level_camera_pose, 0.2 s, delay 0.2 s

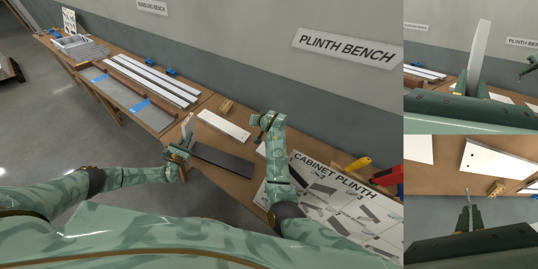R 274 489 466, 12 68 72, -99 0 16, 9. L -65 524 407, 40 -33 86, 91 0 -42, 18. Base. Head 9 53. Camera 671, 0 79 61, 100 0 0
R569622366512568572401500516009 L484631352540467586591500458018 B500500500 E500500

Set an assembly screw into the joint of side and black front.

R568622366512568572401500516000 L484631353540472587591500458000
